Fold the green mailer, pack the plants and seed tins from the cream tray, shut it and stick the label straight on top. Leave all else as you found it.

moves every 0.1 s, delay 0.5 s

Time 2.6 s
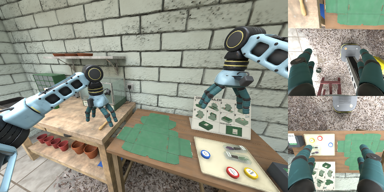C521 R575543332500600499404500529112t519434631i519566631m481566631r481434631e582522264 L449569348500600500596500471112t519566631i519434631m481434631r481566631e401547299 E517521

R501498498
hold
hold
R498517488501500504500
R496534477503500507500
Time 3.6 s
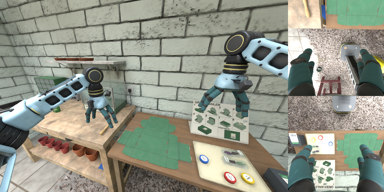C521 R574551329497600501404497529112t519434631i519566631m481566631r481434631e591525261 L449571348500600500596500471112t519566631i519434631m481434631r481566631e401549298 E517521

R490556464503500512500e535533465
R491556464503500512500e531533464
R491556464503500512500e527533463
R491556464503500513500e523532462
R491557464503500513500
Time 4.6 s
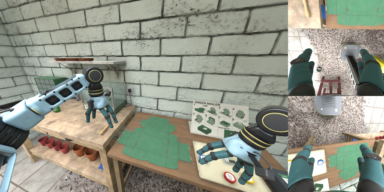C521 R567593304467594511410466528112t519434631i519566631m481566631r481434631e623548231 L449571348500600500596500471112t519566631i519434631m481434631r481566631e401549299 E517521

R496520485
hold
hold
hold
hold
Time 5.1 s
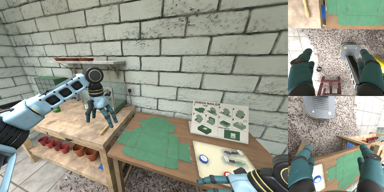C521 R563615290453587515417451525112t519434631i519566631m481566631r481434631e627560217 L449571348500600500596500471112t519566631i519434631m481434631r481566631e401549299 E517521

hold
hold
hold
R500500498
hold
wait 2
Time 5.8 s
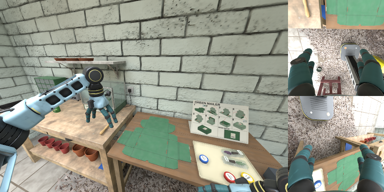C521 R563616289452587515417450525112t519434631i519566631m481566631r481434631e627561215 L449571348500600500596500471112t519566631i519434631m481434631r481566631e401549299 E517521

hold
L501500499500501500500
L504502500500505500500
L510505500501513501500
L518510501501524502500
L527515501501535502500
L536521501500547503500e518500514
L544527500500557503500e522501516
L551532497499567503500e526502518
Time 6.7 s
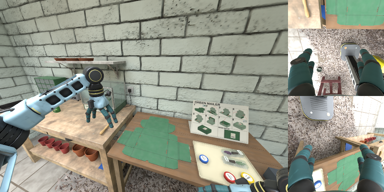C521 R563616289452587515417450525112t519434631i519566631m481566631r481434631e627561215 L450571348500600500594500466112t519566631i519434631m481434631r481566631e401549299 E517521

L557536493499574502500e529505519
L561540489498581502500e532507519
L563543484497585502500e535510519
L563545478497587501500e536513518
L562544473496587500500e536514516
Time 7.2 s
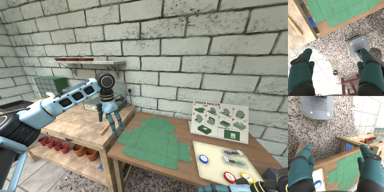C521 R563617289452587515417450525112t519434631i519566631m481566631r481434631e627561215 L464580349496600501554503416112t519566631i519434631m481434631r481566631e409550305 E517521

R499499499 L559543469496584500500e534513513
L554541466496580499500e532515511
L548537465496574498500e531514509
L542533466497566498500e528513507
L534527469497556497500e523511505
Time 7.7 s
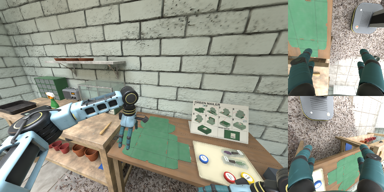C521 R563617289452587515417450525112t519434631i519566631m481566631r481434631e627561215 L489597343495600503445499416112t519566631i519434631m481434631r481566631e422554312 E517521

L526521474498544497500
L518515480498531498500
L510509487499519498500
hold
L501501497
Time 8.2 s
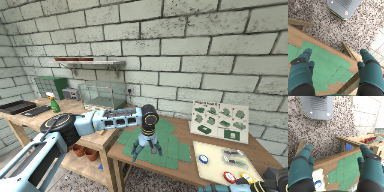C521 R563616289452587515417450525112t519434631i519566631m481566631r481434631e626561215 L507611331497600501400497494112t519566631i519434631m481434631r481566631e434559316 E517521

hold
hold
hold
hold
L498499499
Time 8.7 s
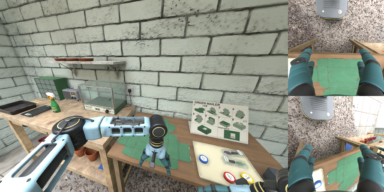C521 R563617289452587515417450525112t519434631i519566631m481566631r481434631e626561215 L513616325500600500404500529112t519566631i519434631m481434631r481566631e437561316 E517521

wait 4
B505502500
B513506500
B523511501
B533516501
B541520501
B547522501
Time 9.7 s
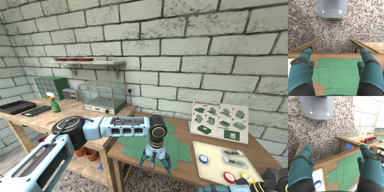C521 R563617290452586515417450525112t519434631i519566631m481566631r481434631e626561215 L513616326500600500404500529112t519566631i519434631m481434631r481566631e437561317 E517521

B551524501
B553525501
B553526501
B552525501
B548523501
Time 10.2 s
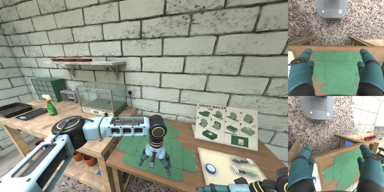C521 R563617290452587515417450525112t519434631i519566631m481566631r481434631e627561212 L513616325500600500404500529112t519566631i519434631m481434631r481566631e437561313 E517521

B541519501
B534516501
B525512501
B515507500
hold
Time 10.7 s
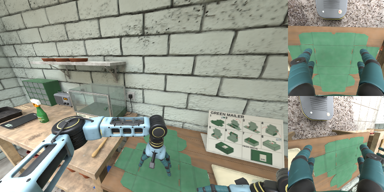C521 R563617289452587515417450525112t519434631i519566631m481566631r481434631e627561214 L513616325500600500404500529112t519566631i519434631m481434631r481566631e437561315 E517521

hold
hold
hold
hold
hold
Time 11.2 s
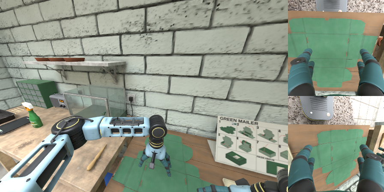C521 R562617288452587515417450525112t519434631i519566631m481566631r481434631e627561213 L513616324500600500404500529112t519566631i519434631m481434631r481566631e437561315 E517521

hold
hold
hold
hold
hold
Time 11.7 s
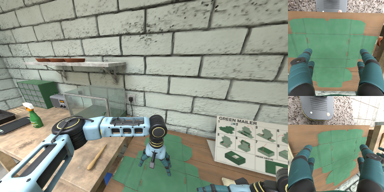C521 R563617289452587515417450525112t519434631i519566631m481566631r481434631e626561214 L513616325500600500404500529112t519566631i519434631m481434631r481566631e437561316 E517521

E496504
E479524
E451555
E424586
E408603
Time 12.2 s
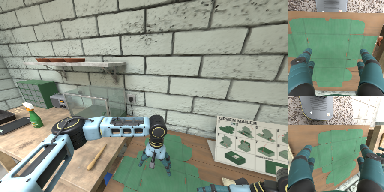C521 R563617289452587515417450525112t519434631i519566631m481566631r481434631e626561215 L513616325500600500404500529112t519566631i519434631m481434631r481566631e437561316 E517521

E411600
E431577
hold
hold
hold
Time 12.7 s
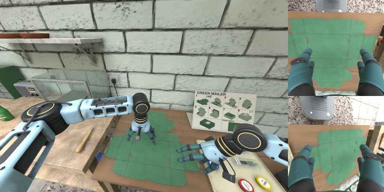C542 R540609308450587499414450498112t519434631i519566631m481566631r481434631e624553257 L482608326500600500400500498112t519566631i519434631m481434631r481566631e412553294 E499542

hold
hold
hold
hold
hold
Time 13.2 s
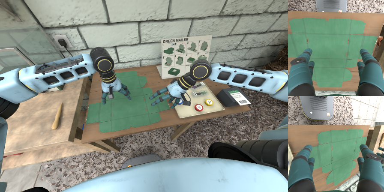C554 R524605317451587490415450482112t519434631i519566631m481566631r481434631e617549282 L464604324500600500402500479112t519566631i519434631m481434631r481566631e401549279 E488554

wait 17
R499504499t500511500i500490500m500490500r500511500 L500506499t500489500i500511500m500511500r500489500
R499510499t500512500i500488500m500488500r500512500 L500512499t500488500i500512500m500512500r500488500
R499514499t500511500i500489500m500489500r500511500 L501517499t500489500i500511500m500511500r500489500
R499515499t500511499i500490499m500490499r500510499 L501518499t500489499i500510499m500510499r500490499
R499516498t500511499i500489500m500489500r500511500 L501519499t500489499i500511500m500511500r500489500
R499516498t500511495i500489497m500489497r500511497 L501519499t500489495i500511497m500511497r500489497
R499516499t500513487i500488491m500488491r500512490 L500519499t500486487i500512490m500512490r500488490
R499515499t500516483i500486485m500486485r500514485 L501519499t500484483i500514485m500514485r500486485
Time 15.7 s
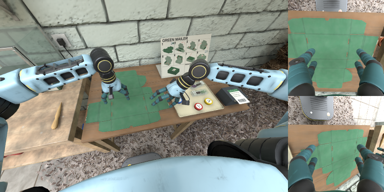C554 R524607317451586490415450482094t519445631i519556632m481556632r481445632e616549283 L464607324500600500402500479094t519555631i519444631m481444631r481556631e401550279 E488554

R499515499t500510492i500488493m500488493r500512493 L501519500t500487485i500515483m500515483r500485483
R499516499t500505499i500486496m500486496r500513496 L501519499t500498498i500505498m500505498r500495498
R499516499t500502497i500496494m500496494r500504494 L500519499500501500500t500495499i500512496m500512496r500488496
R498516499t500502495r500501494 L500519499t500499499i500501499m500501499r500499499
R498515499r500499494 L501519499t500491495i500511494m500511494r500489494
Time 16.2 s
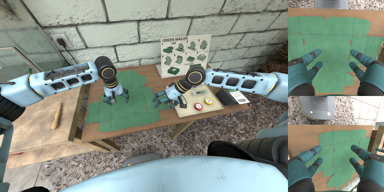C554 R524614317451586490415450482053t519467618i519537622m481537622r481463622e616550284 L464615324500600500402500479053t519532617i519463622m481463622r481537622e402554280 E488554

R499515499500501500500t500502499i500500499m500500499r500501499 L501519499t500488492i500516490m500516490r500484490
R499516499t500508497i500489496m500489496r500512496 L501519500t500500499i500499499m500499499r500501499
R499516499t500500499i500498498m500498498r500501498 L501519499t500497497i500507493m500507493r500493493
R499516499t500498500 L500519499t500507502i500491500m500491500r500509500e503506501
R499516498i500504499m500504499 L500519499t500505502i500494500m500494500r500506500
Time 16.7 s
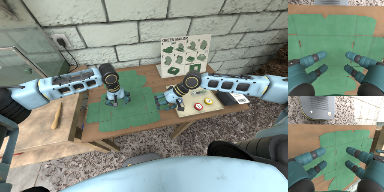C554 R523621317451586490415450482043t519471613i519530615m481530615r481470615e615552285 L465623324500600500402500480034t519525612i519475615m481475615r481525615e403558280 E488554

R499515499 L501519499t500506502
R499515499r500499500 L501519499t500503501
R499515499 L501519500
R498516499 L501520500i500499500m500499500r500501500
R499516499e495501507 L501526499
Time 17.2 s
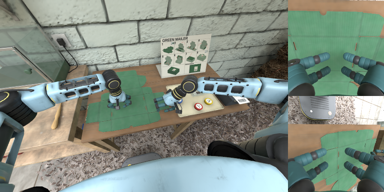C554 R523627317451586490415450483040t519472613i519528613m481528613r481472613e614554287 L465631324500600500402500480034t519526612i519475611m481475611r481525611e404561280 E488554

R499515499 L500532499t500501501i500498501m500498501r500502501
R499510499 L500530499
L499525499
L499520499
L499517498
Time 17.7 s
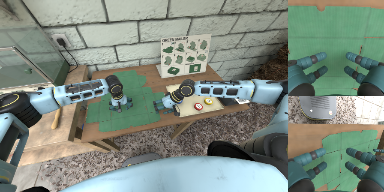C554 R523634317451586490415449483041t519471613i519529613m481529613r481471613e612555289 L466640325500600500402500480039t519528612i519473612m481473612r481527612e406564281 E488554

L500512498
hold
hold
Lt500501501
Li500499501
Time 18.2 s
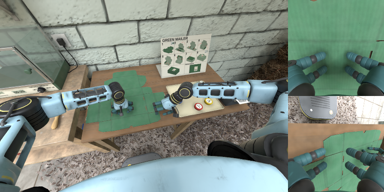C554 R523636317451586490415450483041t519471613i519529613m481529613r481471613e611555290 L466648325500600500402500480040t519528612i519472613m481472613r481528612e408569281 E488554

Lm500499501r500501501
hold
hold
R499500501 Li500498502
Lt500502502m500498502r500502502
R499500501
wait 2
R498505500
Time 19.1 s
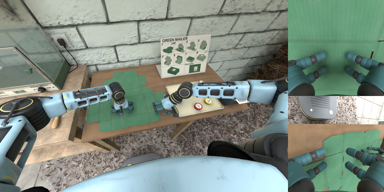C554 R523636317451586490415450483041t519471613i519529613m481529613r481471613e611556291 L466648326500600500402500480040t519528612i519472612m481472612r481528612e408569282 E488554

R497511500 Li500497502
R497517499 Lm500497502
R497519499 Lt500502502
R497519499
R496518499 Li500497503
R495513499 Lt500503503m500497503r500503503
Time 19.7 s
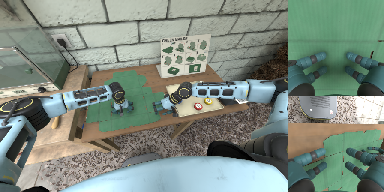C554 R522638318451586490415450483041t519471613i519529613m481529613r481471613e610556292 L466648326500600500402500480040t519528612i519472612m481472612r481528612e408569282 E488554

R493507498 Li500496503
R491502498 Lm500496503
R491500498
R492497498
R493493498 Li500495503
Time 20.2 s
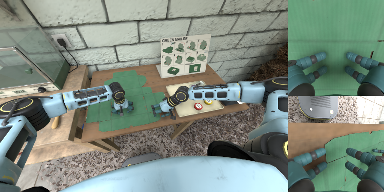C554 R521645317451586490415450483041t519471613i519529613m481529613r481471613e608559294 L466648326500600500402500480040t519528613i519472613m481472613r481528613e408569282 E488554

R492489498500500500500 Lr500502502
R492486499 Lt500502502i500494503m500494503
R491484499r500502498
R490483498t500502498 Li500493503
R487482498 Lm500493503
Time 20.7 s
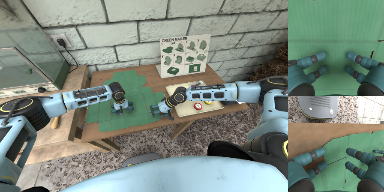C554 R519644317451587490415450483043t519470614i519529613m481529613r481470614e606559295 L465648326499600500402499480040t519529613i519473613m481473613r481529613e408569281 E488554

R485482498t500503498r500503498
R483483497 Lm500493502
R485486497 Li500493502m500493502r500502501
R498496500 Lm500493502
R513507503e508500491 Li500492502
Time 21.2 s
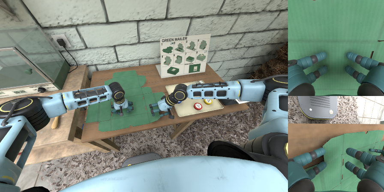C554 R517637317452587490414451483041t519471613i519529613m481529613r481471613e607557295 L465648326500600500402500480040t519529613i519472613m481473613r481529613e407569282 E488554

R519518504t500499501r500499501e509502490
R518524504e505504494
R509526502
R500525500t500499501r500499501
R488517498
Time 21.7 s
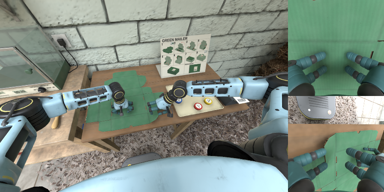C554 R516634316452587490415451483040t519473612i519529613m481529613r481473612e608556295 L466648326500600500402500480041t519529613i519471613m481471613r481529613e408569282 E488554

R479507496
R475492495 Lt500502502i500493503
R474479495
R473472495
R470471494
